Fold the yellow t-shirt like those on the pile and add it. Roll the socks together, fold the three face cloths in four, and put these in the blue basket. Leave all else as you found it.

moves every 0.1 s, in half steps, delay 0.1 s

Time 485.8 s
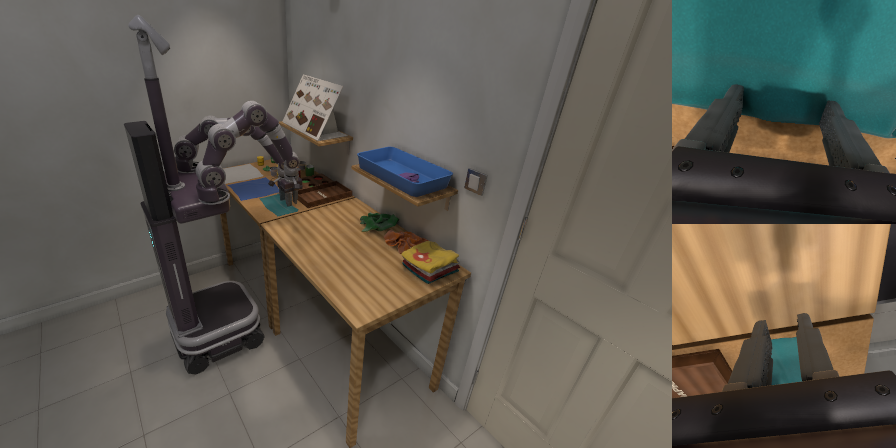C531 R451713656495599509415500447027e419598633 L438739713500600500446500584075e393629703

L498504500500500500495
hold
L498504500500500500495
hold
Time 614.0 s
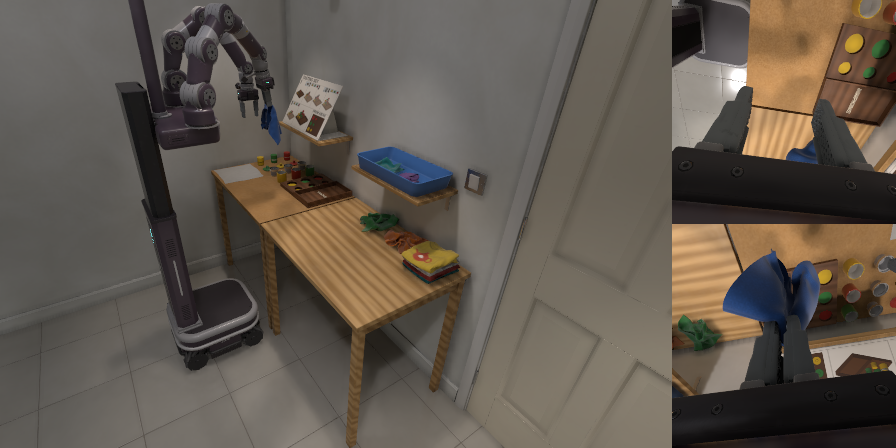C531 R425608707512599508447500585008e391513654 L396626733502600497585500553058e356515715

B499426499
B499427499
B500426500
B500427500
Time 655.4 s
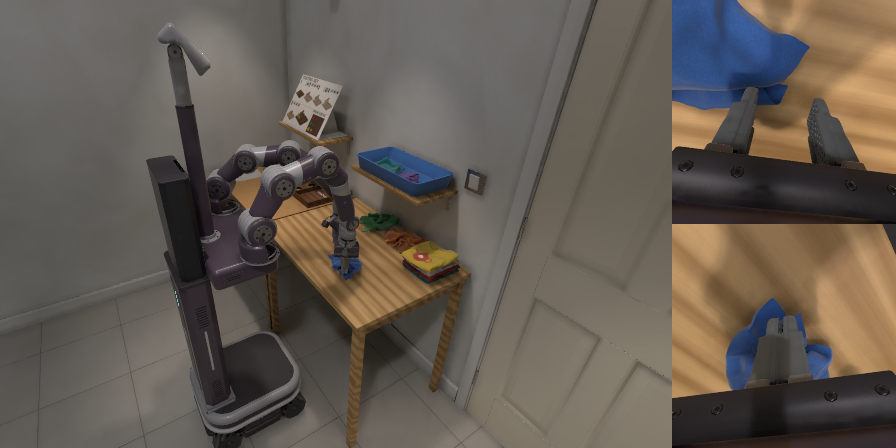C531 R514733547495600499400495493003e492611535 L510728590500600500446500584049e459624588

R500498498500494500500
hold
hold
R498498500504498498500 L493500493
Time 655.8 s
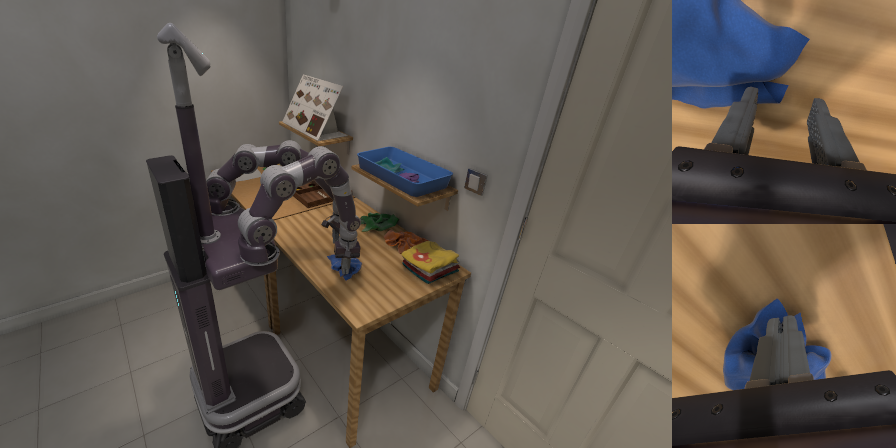C531 R514733547495600498401494487003e492612535 L511728590500600500446500584049e459624588

R498498500508498497500 L488504483
R496496500512496497500 L483508474500502500500
R496496500516496496500 L479510468
R500496500518494496500 L481512470
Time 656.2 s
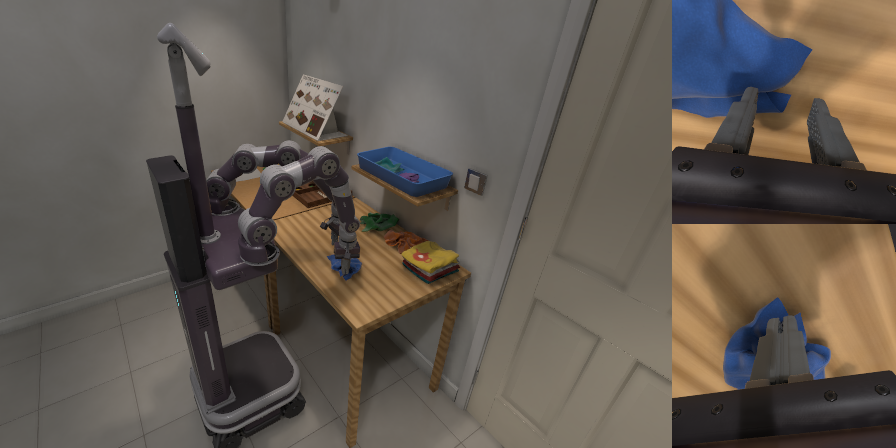C531 R514733547496600504401497485003e492611533 L509729587500600500446500584049e458624586

R500496500518494498500 L485514475
R500496500518492500500 L488514481
R498498500516488502500 L491514487
R498498500514488503500 L495516492
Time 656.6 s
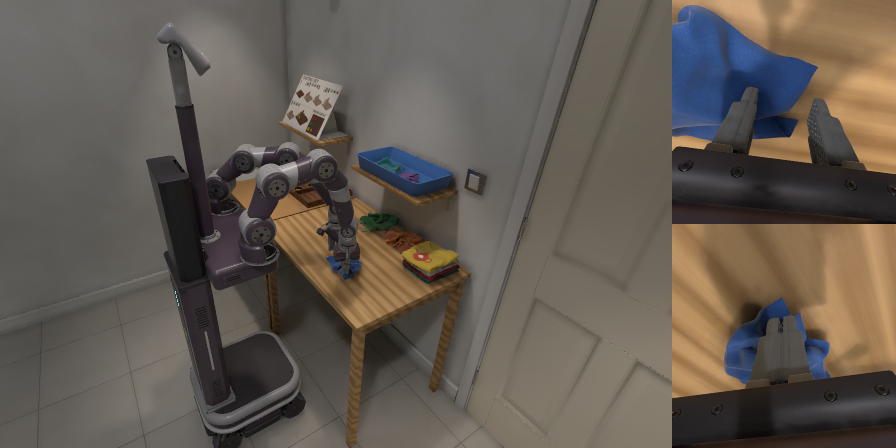C531 R514732547497599517402500480003e490612527 L506732581499600500446500584049e458625583

R498498500512488503500 L498520496
R498498500510490501500 L498520498
R496498500506492501500 L496514500
L496506500
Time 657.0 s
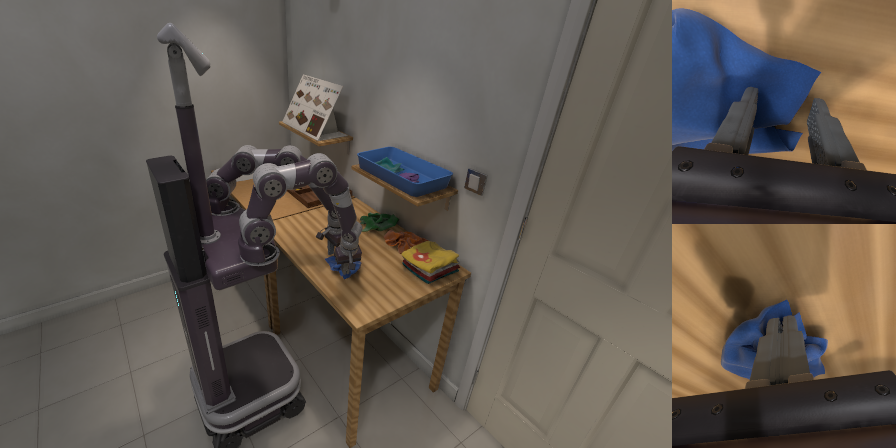C531 R514733547493596526404501472003e490614523 L505737580499600500446500584049e459628582

hold
hold
L498500500
L498502500
L498502500
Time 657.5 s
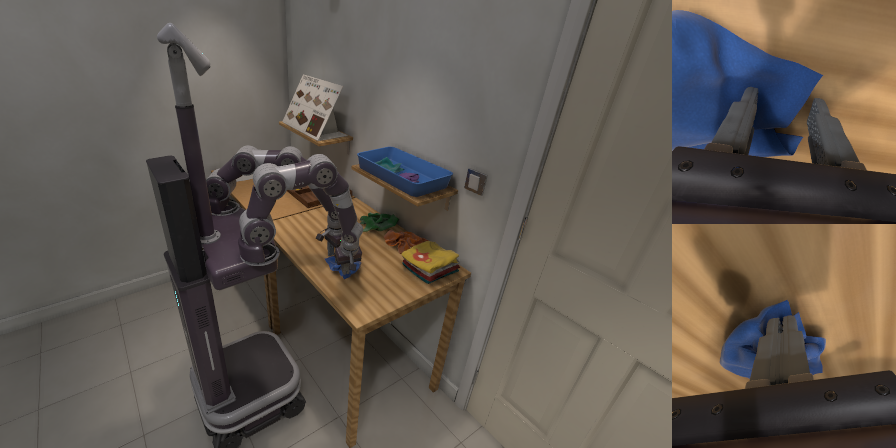C531 R514732547492596527405501470003e490614523 L505738579500600500447500584049e460628582

L498502502
L498504502
hold
hold
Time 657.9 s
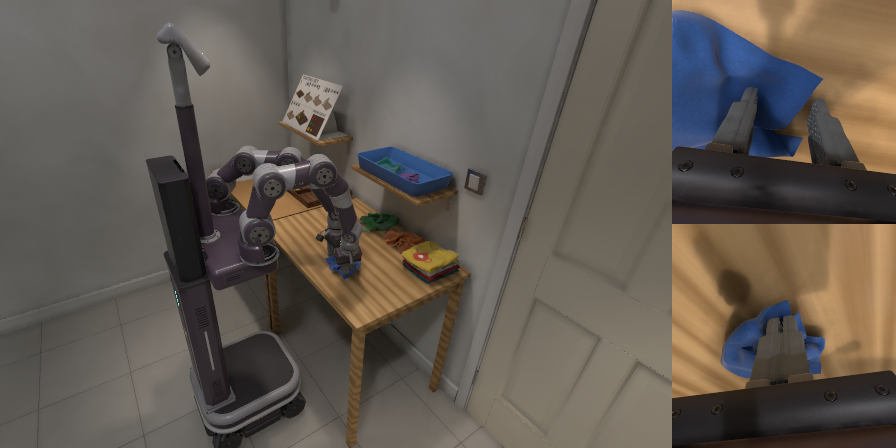C531 R514732547492596527405501470003e490614523 L505738580500600500446500584049e460629582

hold
L496502500
hold
L498502500500500500496
hold
L496504502
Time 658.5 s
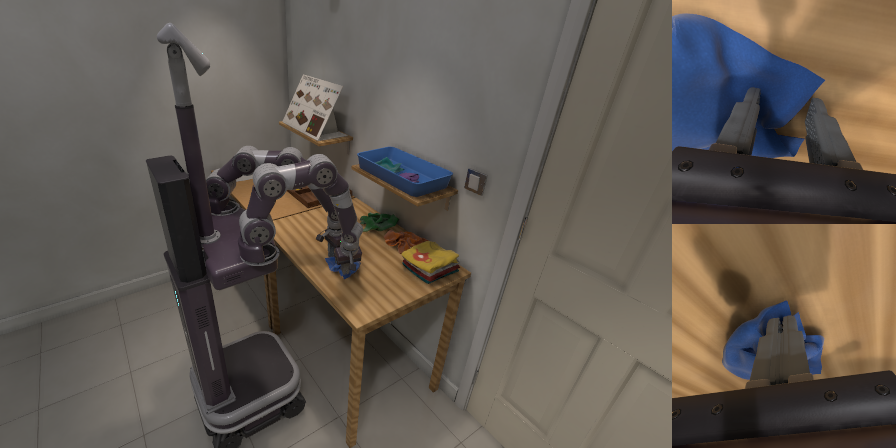C531 R514732547492596527405500470003e490614523 L505739579500600499446501584045e460629582

hold
L496502500502500500496
hold
L496504502502500502496
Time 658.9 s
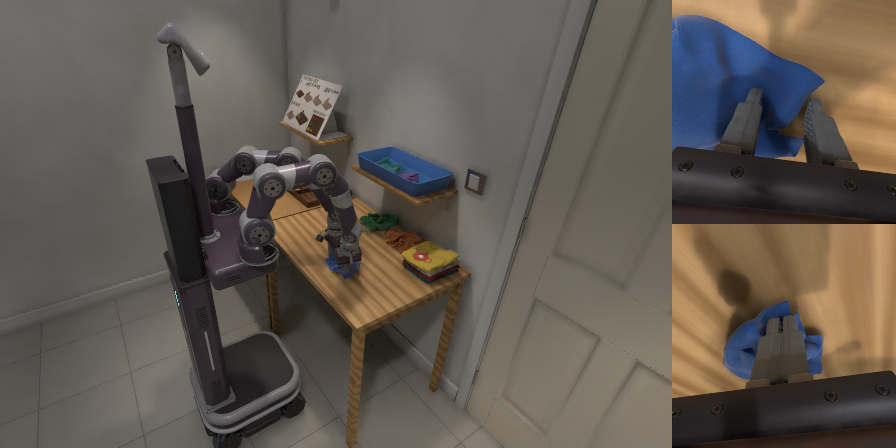C531 R514732547492596527405500470003e490614523 L505739579501600500446501584041e460629582

L496504502500500502500
L496504500500500502497
hold
hold
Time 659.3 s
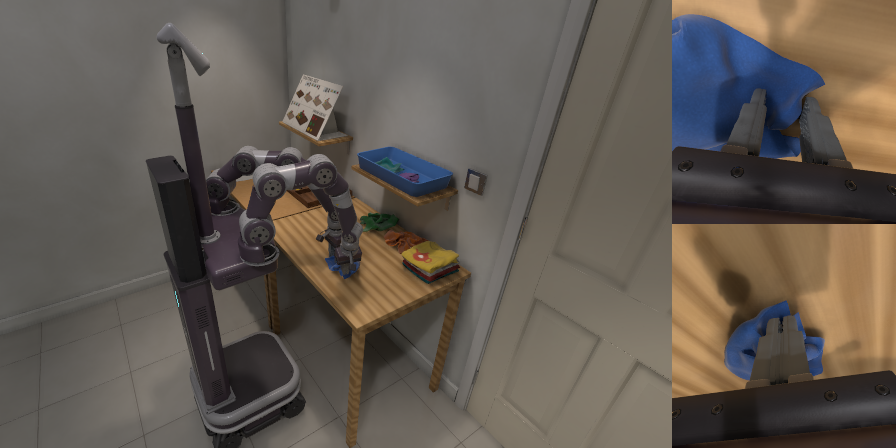C531 R514732547492596527405501470003e490614523 L506739579500600500446500584034e460629582

hold
hold
L494502503
hold
L496504502
hold
hold
hold
hold
hold
hold
hold
hold
hold
hold
hold
hold
L496502500
hold
L496504502
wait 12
L496502500
hold
L496504502
hold
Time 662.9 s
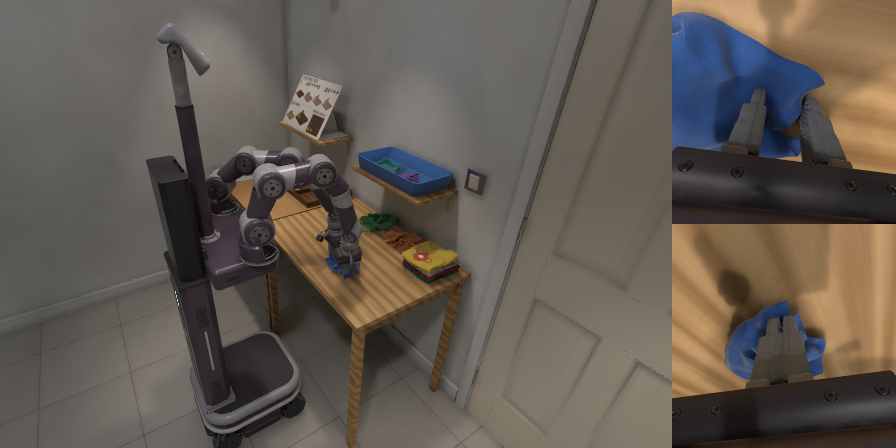C531 R514732547492596527405500470003e490614523 L506739579500600500447500584035e460629582

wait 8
L496502500
hold
L496504502
L496504502500500500496
hold
hold
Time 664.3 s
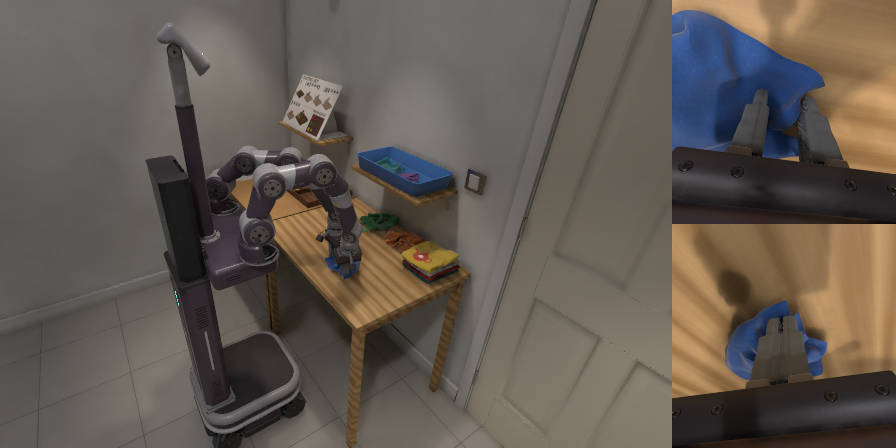C531 R514732547492596527405501470003e490614523 L506739579500600499446501584031e460629582

hold
L496502500502500502496
hold
L496504502500500500497
hold
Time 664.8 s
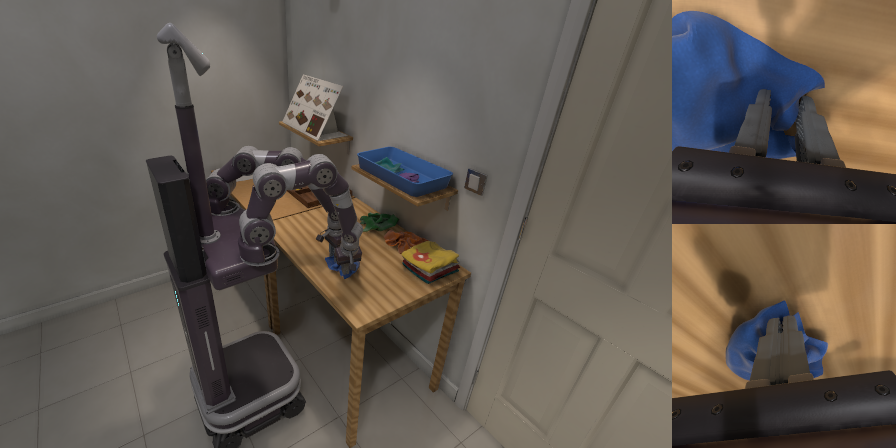C531 R514732547492596527405500470003e490614523 L506739579500600500446500584027e460629582

hold
hold
hold
hold
hold
hold
hold
hold
L494504501
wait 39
L496506502502500502496
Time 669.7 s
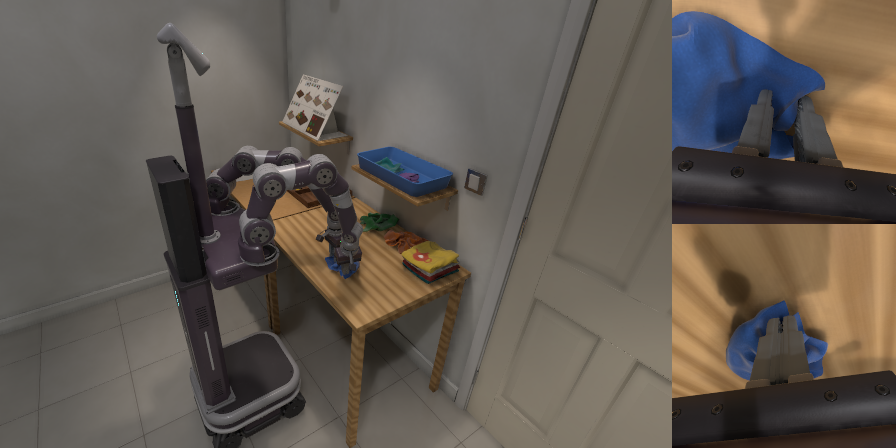C531 R514732547492596527405500470003e490614523 L506739579501600500446501584024e460629582

hold
L494504501
hold
L494504503500500502496
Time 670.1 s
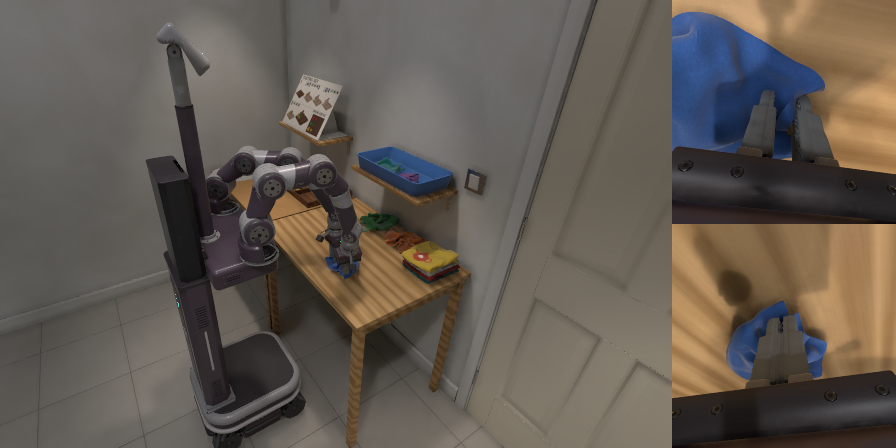C531 R514732547492596527405501470003e490614523 L506739579501600500446500584020e460629582

hold
L496504500500500500496
L496504500
L496504500500500502497
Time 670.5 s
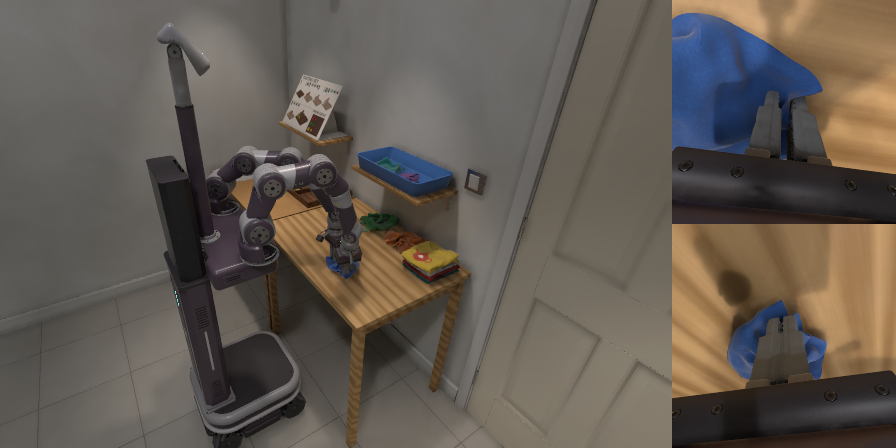C531 R514732547492596527405500470003e490614523 L506739579501600500446500584012e460629582

hold
L494504503500500500495
L494504503500500500495
hold
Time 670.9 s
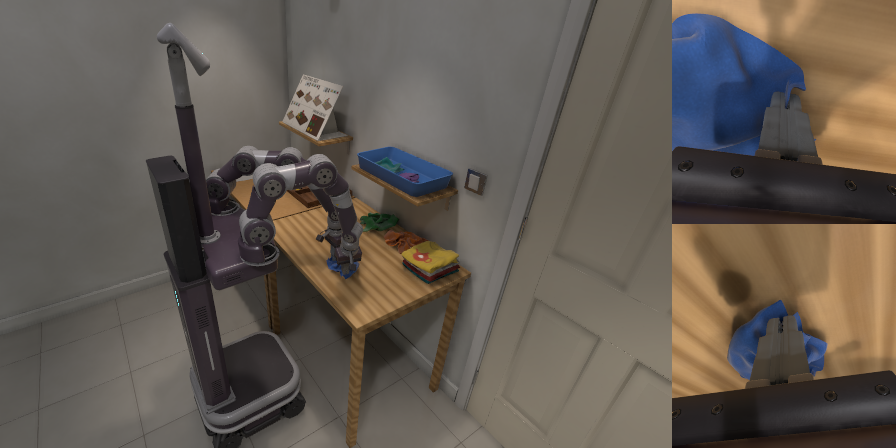C531 R514732547492596527405500470003e490614523 L506739579501600500446500584002e460629582

hold
hold
hold
L496504500
hold
hold
hold
hold
hold
hold
hold
hold
hold
hold
hold
hold
hold
hold
hold
hold
hold
hold
hold
hold
L496502500
hold
L496504500
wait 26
R500492502498498500500 L494490505
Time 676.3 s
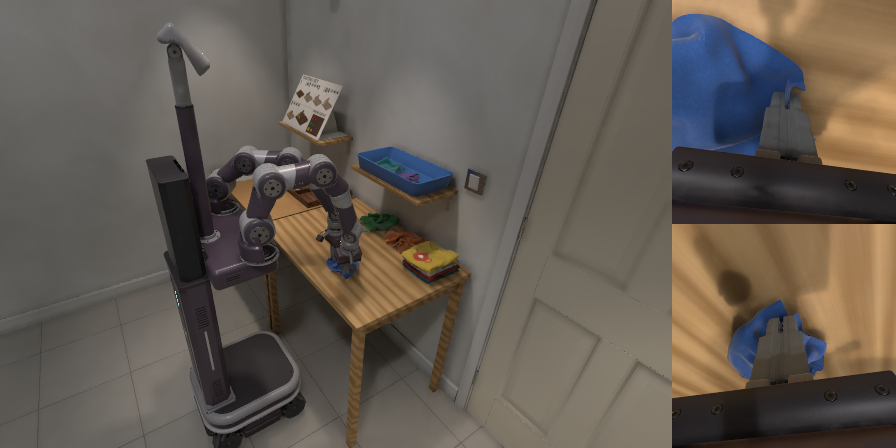C531 R514732547492596527405500470003e490614523 L506739579500600500446500584002e460629582

R505484506496494498500 L493474507
R511472509494492497500 L493452513
R516462515491490495500 L494432521502500500500
R520456520493490495500 L497424528504500498500
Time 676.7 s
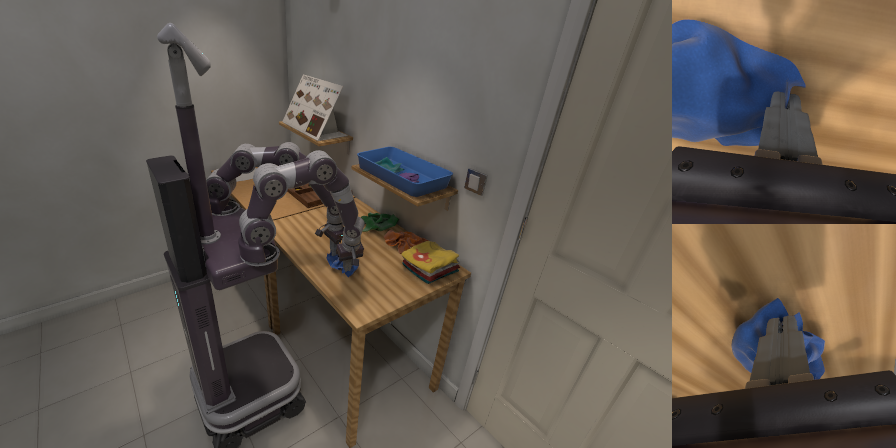C531 R516728548493597523406501466003e490611524 L505731582500600500446500584002e458624583

R523452526495492492500 L501426532504500496500
R525448530497492490500 L506428536504500496500
R525446532499492490500 L508428539504500496500
R525444534499492492500 L510428541504500496500
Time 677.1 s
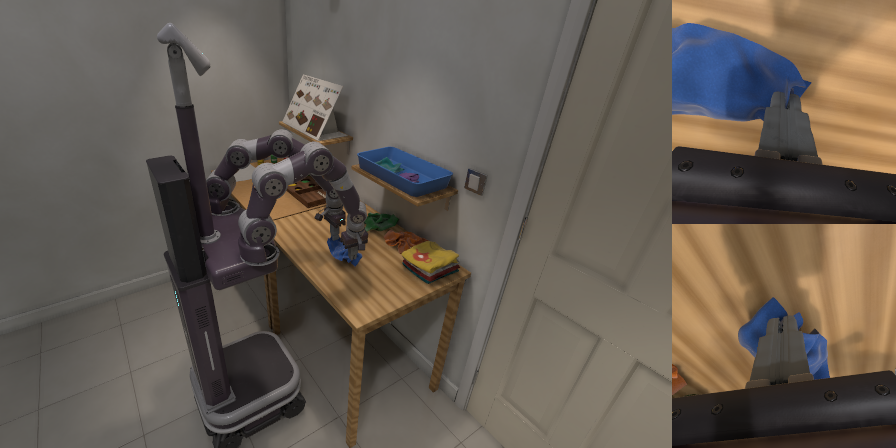C531 R522718554497598519409505460003e487605527 L505715589504600502446500584002e452613586

R528442535497492492500 L512430541506500495500
R530442537497492490500 L516430541505500493500
R530442535499492490500 L518430536505500493500
R532442535501494490500 L521430534505500491500
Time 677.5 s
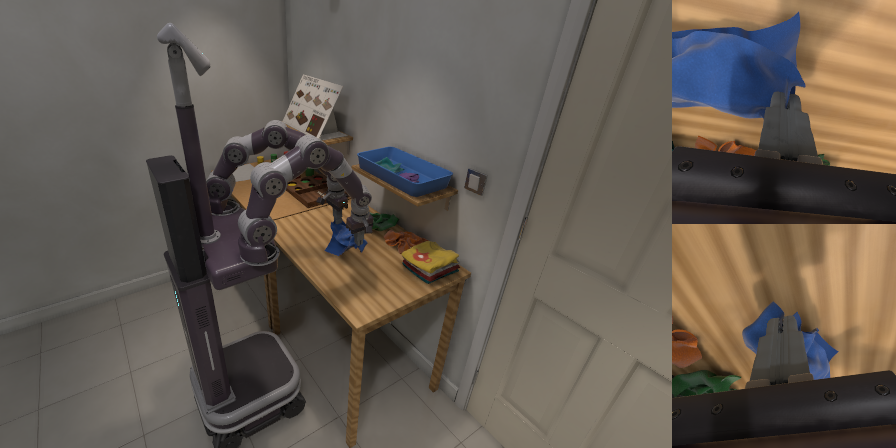C531 R529706562503599517412510454003e483600529 L509700598508599506446500584002e447606590

R534442535503494488500 L523432534505500491500
R534442535503494488500 L525432534507500491500
R536440537501496488500 L527432533507500491500
R538440536501496488500 L531432533507500489500
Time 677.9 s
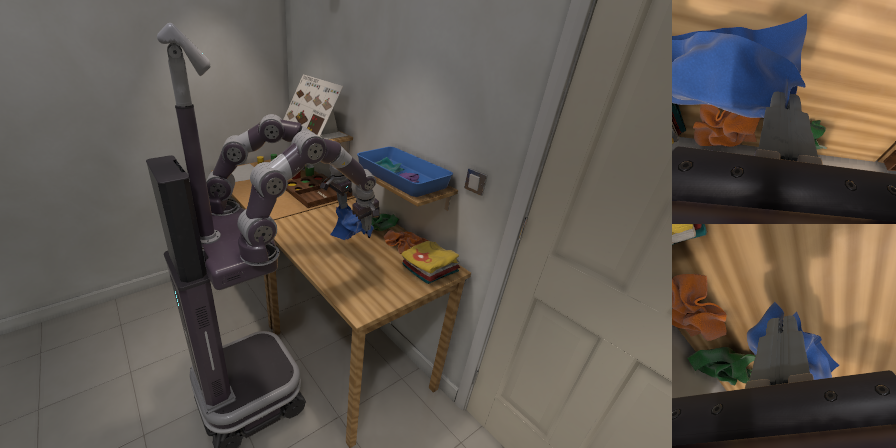C531 R536693569510598518415518451003e481597530 L514685605515598510446500584002e443601592

R536444537503494488500 L531436533505500491500
R529456527503496490500 L524450524505500493500
R518470518501498494500 L516468515504500496500
R507484507e502504504 L507484505e504492502
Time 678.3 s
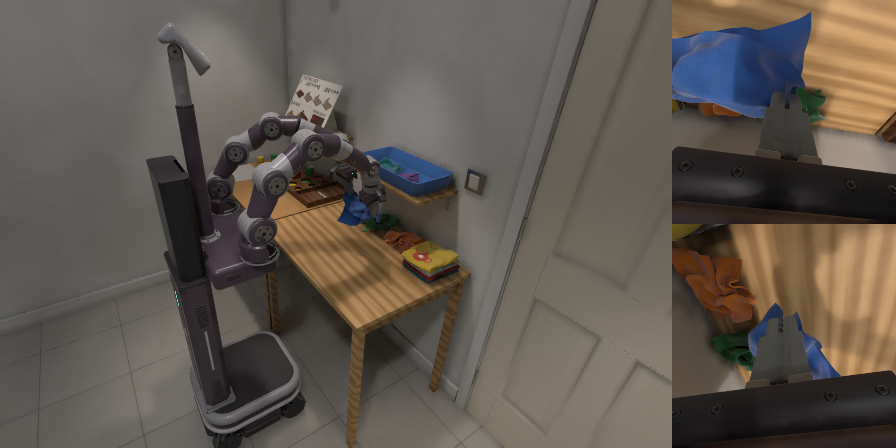C531 R544683576517597520418525448003e481596532 L520673611520597514446499584002e443599594

R500494502e502500502 Le504494502
hold
hold
hold
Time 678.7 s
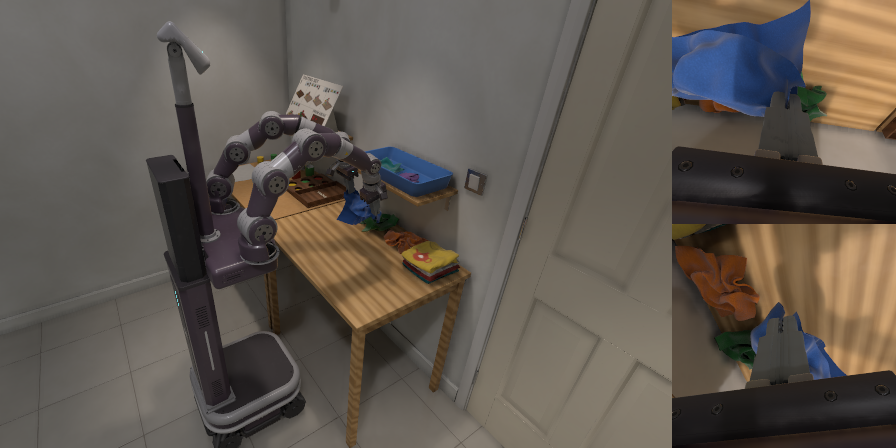C531 R545681576518596520418525448003e481596532 L521672611521597514446499584002e443598594

hold
hold
hold
hold
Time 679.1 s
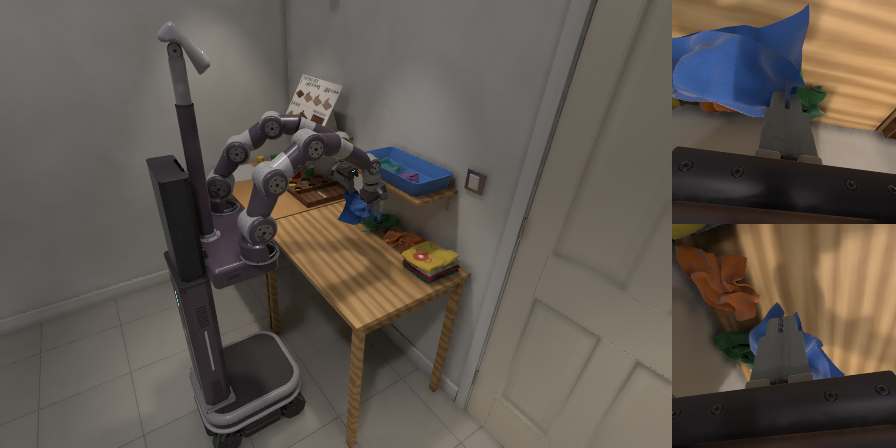C531 R545681576518596520418525448003e481596532 L521672611521597514446499584002e443598594

hold
hold
hold
hold
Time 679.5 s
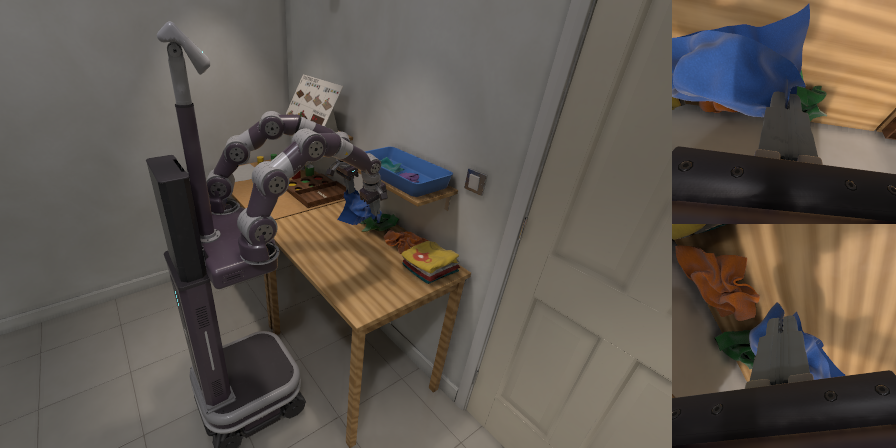C531 R545681576518596520418525448003e481596532 L521672611521597514446499584002e443598594

hold
hold
hold
hold
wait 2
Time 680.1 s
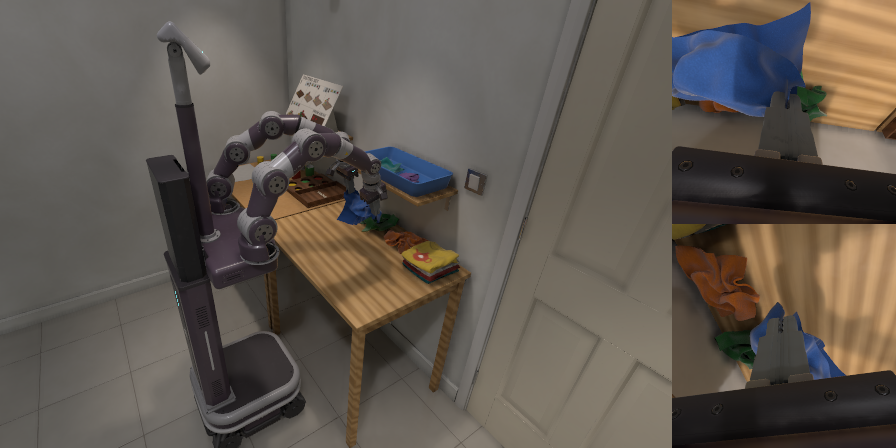C531 R545681576518596520418525448003e481596532 L521672611521597514446499584002e443598594

hold
hold
hold
hold
hold
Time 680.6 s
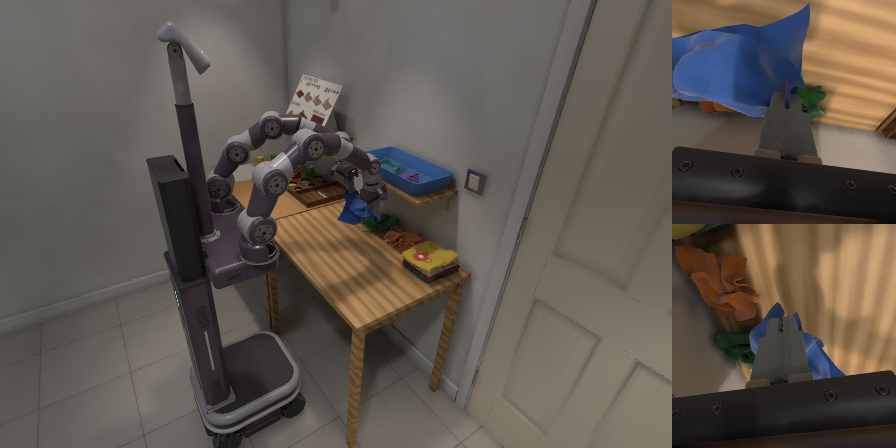C531 R545681576518596520418525448003e481596532 L521672611521597514446499584002e443598594

hold
R500498498 L496498502
R502498496 L494498505
R503496492 L493498509
R503496490 L493498509
R503498490 L491498509
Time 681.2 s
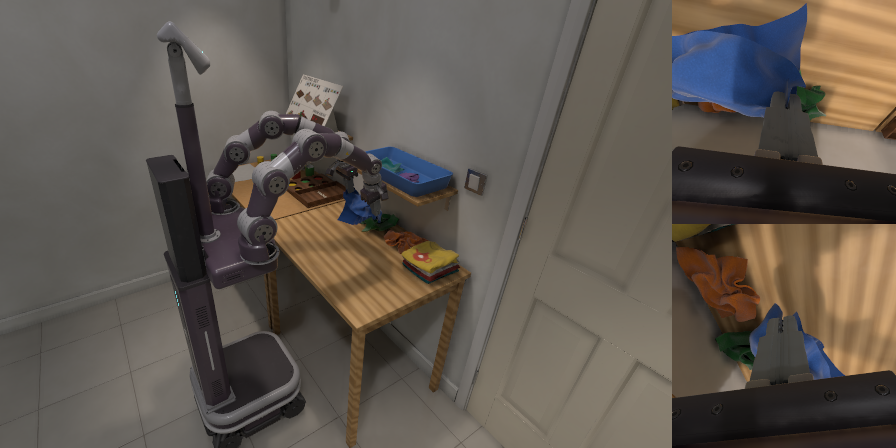C531 R545681576518596520418525448003e481596532 L521672612521597514446499584002e443598594

R503498490 L491498509
R505498489 L493496509
R505498491 L491498509
R503498492 L491498511
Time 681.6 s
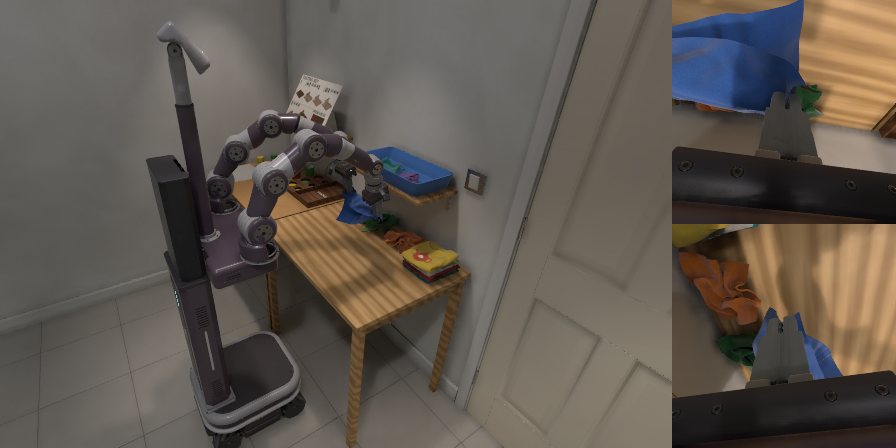C531 R547681573518596520418525448003e482596531 L519672614521597514446500584002e442597595

R503498490 L491498511
R503498490 L491498509
R496498500 L498498498
hold
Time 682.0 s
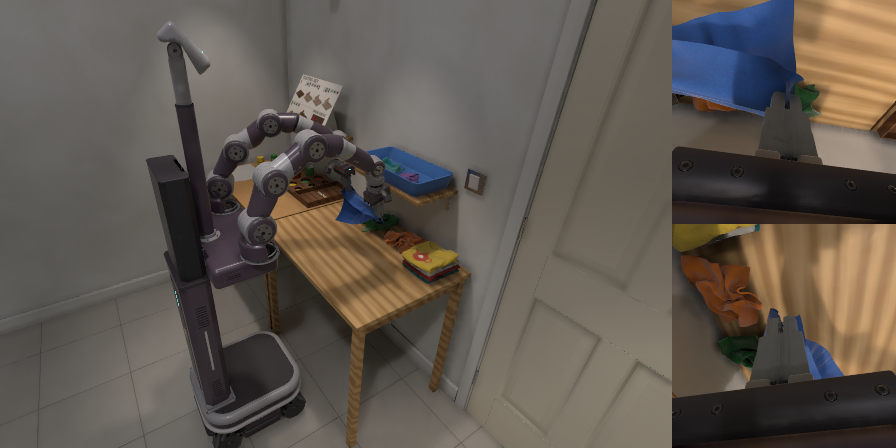C531 R548681572517596520418525448003e482596530 L518672616521597513447500585002e441597596

R498498500
hold
hold
hold
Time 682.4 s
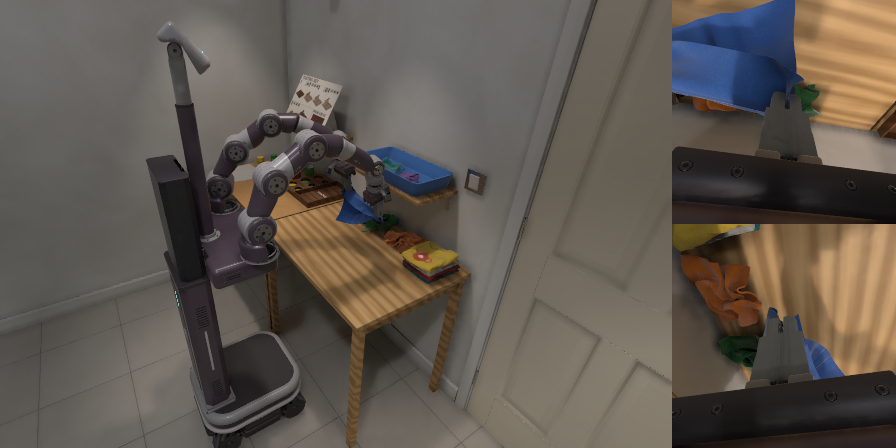C531 R547681572517596520418525448003e482596530 L518672616521597514446500584002e441597596

hold
hold
hold
hold
R500498502 L500498502
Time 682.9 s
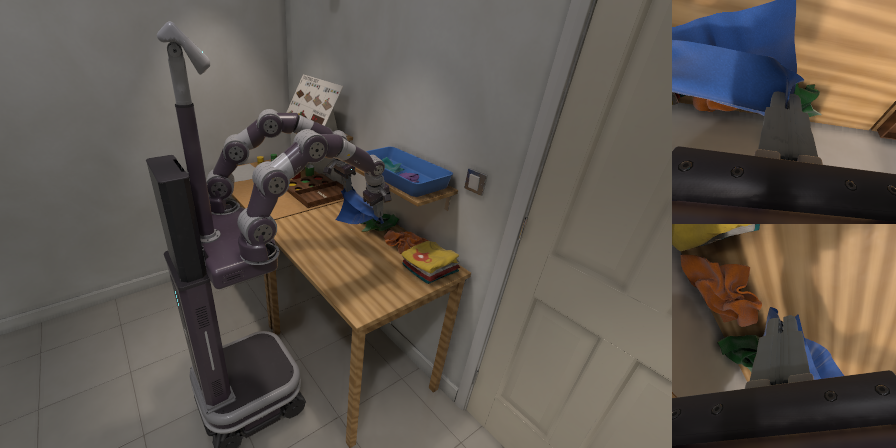C531 R547681572517596520418525448003e482596530 L518672616521597514446500584002e441597596

R513498509500500498500 L513500511502500498500
R526498518 L524504518
R524506518 L522516516
R513516511498500500500 L513534509500500500500
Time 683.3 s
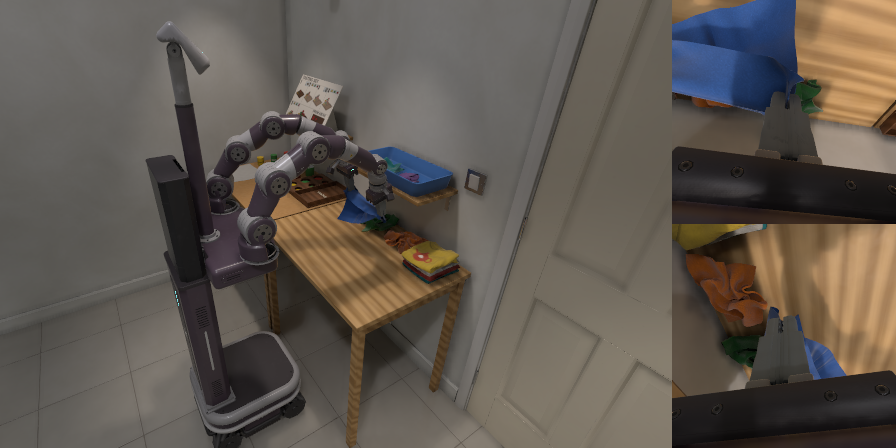C531 R551681575518596520419526448003e484598532 L522673618521597514446499584002e444599597

R494536497496500504500 L489550493496500502500
R477552486495500507500 L468560481495500507500
R466554479495500507500 L457562476495500509500
R459552476495500507500 L455558474495500509500
